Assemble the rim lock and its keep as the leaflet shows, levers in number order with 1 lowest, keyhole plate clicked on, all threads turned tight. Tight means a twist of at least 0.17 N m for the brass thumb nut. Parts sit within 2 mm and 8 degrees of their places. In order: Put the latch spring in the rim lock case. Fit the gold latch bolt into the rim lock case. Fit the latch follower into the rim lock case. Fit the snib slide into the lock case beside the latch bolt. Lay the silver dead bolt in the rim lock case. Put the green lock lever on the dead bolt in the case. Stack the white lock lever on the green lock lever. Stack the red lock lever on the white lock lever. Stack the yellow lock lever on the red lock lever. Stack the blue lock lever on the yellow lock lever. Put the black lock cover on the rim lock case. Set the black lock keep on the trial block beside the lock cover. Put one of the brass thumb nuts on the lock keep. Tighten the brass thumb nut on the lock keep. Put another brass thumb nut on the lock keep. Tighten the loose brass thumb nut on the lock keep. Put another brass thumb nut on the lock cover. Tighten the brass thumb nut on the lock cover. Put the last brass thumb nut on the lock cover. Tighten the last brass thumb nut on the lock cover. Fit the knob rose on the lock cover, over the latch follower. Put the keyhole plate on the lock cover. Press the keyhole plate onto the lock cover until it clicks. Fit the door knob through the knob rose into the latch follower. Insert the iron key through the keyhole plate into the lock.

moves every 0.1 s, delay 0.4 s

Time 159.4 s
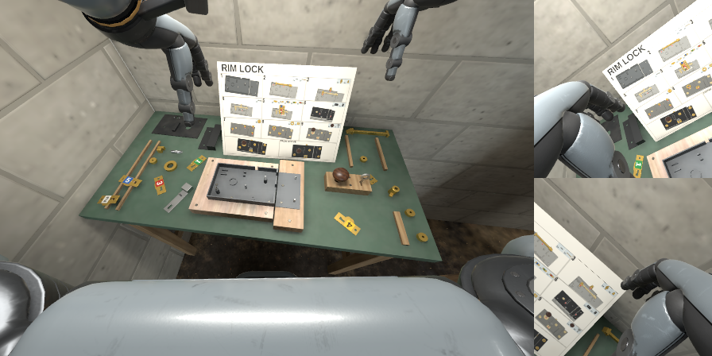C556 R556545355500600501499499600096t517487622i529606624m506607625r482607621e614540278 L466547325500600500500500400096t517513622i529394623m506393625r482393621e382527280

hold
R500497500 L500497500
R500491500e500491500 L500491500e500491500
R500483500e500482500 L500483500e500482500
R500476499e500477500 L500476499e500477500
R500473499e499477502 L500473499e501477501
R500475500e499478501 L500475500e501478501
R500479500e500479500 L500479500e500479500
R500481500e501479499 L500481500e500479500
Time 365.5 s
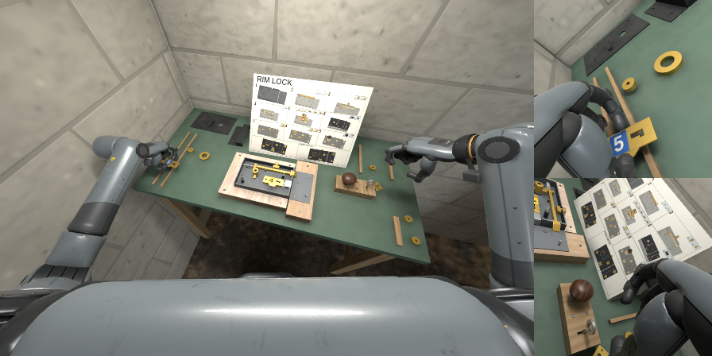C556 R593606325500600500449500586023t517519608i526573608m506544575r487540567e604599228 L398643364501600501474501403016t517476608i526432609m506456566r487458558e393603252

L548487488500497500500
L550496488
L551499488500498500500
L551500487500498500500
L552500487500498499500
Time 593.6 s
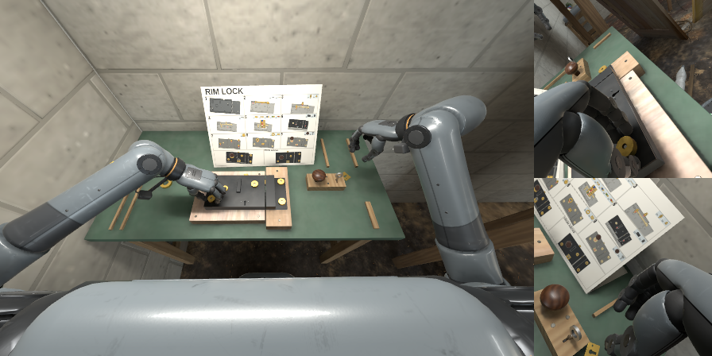C556 R568604340501600499455501589028t517525624i526569625m506570624r487540567e600604248 L451630317504600499400504501026t516474624i525432625m506432625r487460566e375579248

Lt501490497i500505498m500505498
Lt503473490i499512496m500512494r500500498
Lt506459480i499518492m500518490r500500497
Lt506458479i498519492m500519490r500500497
L501499500500502500500i498521491m500519490r500500497
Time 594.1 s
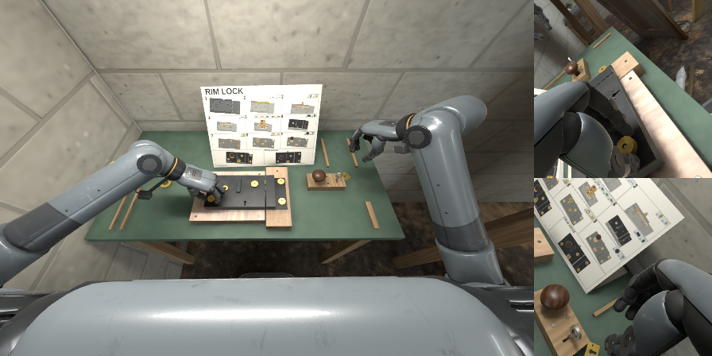C556 R569604340501600499455501589028t517525624i526569625m506570624r487540567e600604248 L452630317504600499400504501020t516472624i525436625m506436625r487460566e375579248

L501499500500509500500r500500497
L500499500500516500500t507463482i498519493m500518491r500500497
L500499500500519500500r500500497
L500499500500519500500t507460480i498521492m500520490
L500499500500519499500i498521491m500519490r500499498
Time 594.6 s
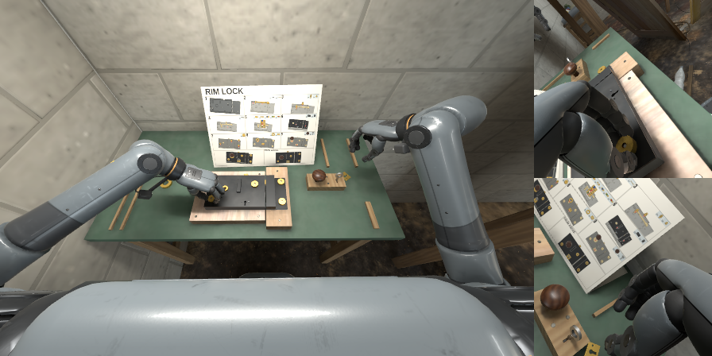C556 R569604340501600499455501589028t517525624i526569625m506570624r487541567e600604248 L452630317504600499400504504015t515469623i525438624m506438624r487460562e375579248

L500499499500520499500t504461480i498522491r500499498
L500499499500520500500t502461480
L500499499500518500500
L500500499500496500500t500461480m500517491r500499499
hold
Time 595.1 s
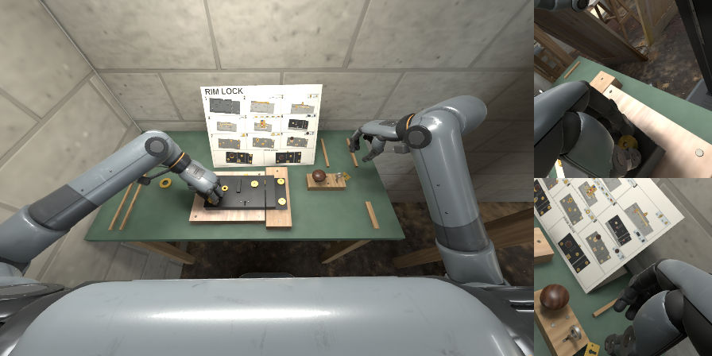C556 R568604340501600499455501589028t517525624i526569625m506570624r487541567e600604247 L451630317505600498408505538014t521468623i525436625m506439624r487459558e378581257

hold
hold
hold
L500499499500508500500t500461480r500499500
L500499498500516500500
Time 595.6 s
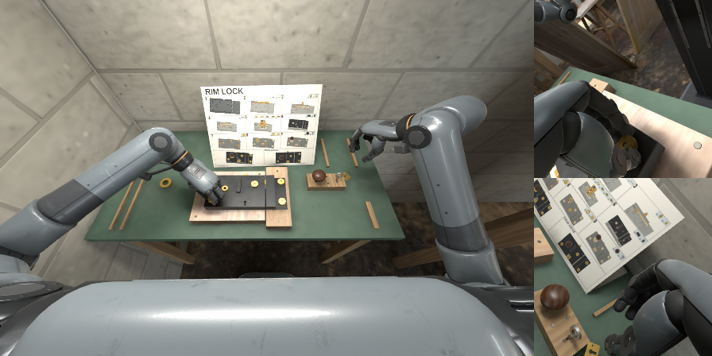C556 R569604340501600499455501589028t517525624i526569625m506570624r487541567e600604248 L452631318504600498411505545014t520468623i525436625m506439624r487458556e379582260

L500499498500520500500
L500500500500497500500
hold
hold
hold
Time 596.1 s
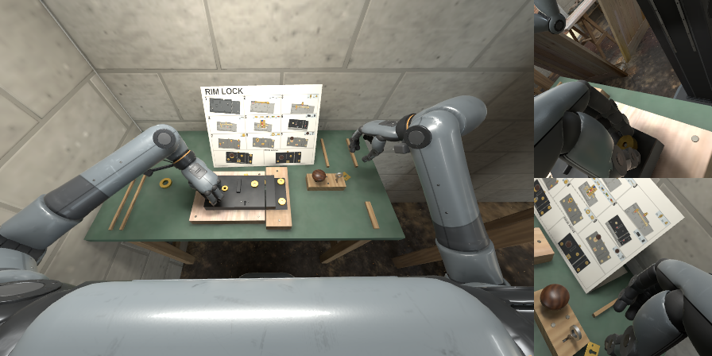C556 R568604340501600499455501589028t517525624i526569625m506570624r487541567e600604247 L451631317504600498418505557014t520468623i525436625m506439624r486457556e380582263

hold
Lt500470487i499517494m500515493
Lt499489497i500506498m500505498
Lt500501500i500499500m500499500
Lt500501500i500499500m500499500
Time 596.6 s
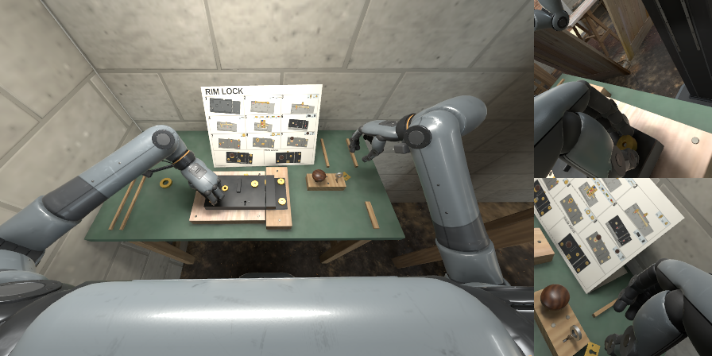C556 R569604340501600499455501589028t517525624i526569625m506570624r487541567e600604248 L451631317504600497415505552014t518468623i525436625m506438624r486457556e380582262

Lt500501500i500499500m500498500
Lt499501500i500498500m500498500
Lt500502500i500497500m500497500
Lt500502499
L500499500500498500500i500500499
L500499499500489500500t499501500i500501500r500502504
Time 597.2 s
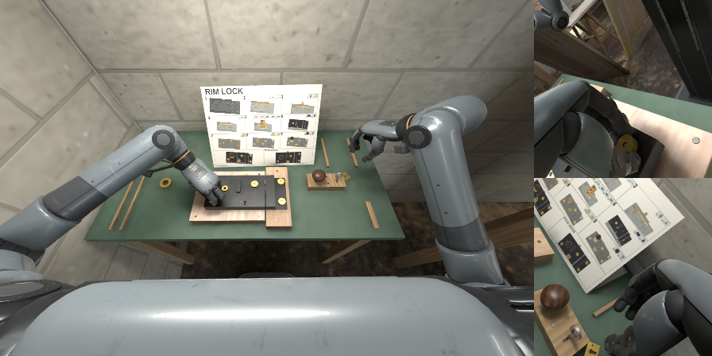C556 R568604340501600499455501589028t517525624i526569625m506570624r487541567e600604248 L451631317504600498415505552020t518471623i525434625m506436625r486457556e380582262

L500500499500480500500r500501505
L500500498500475500500r500501505
L501499498501476500500r500501505
L501499499501485500500r500501505
L500500500500495500500r500501504
hold
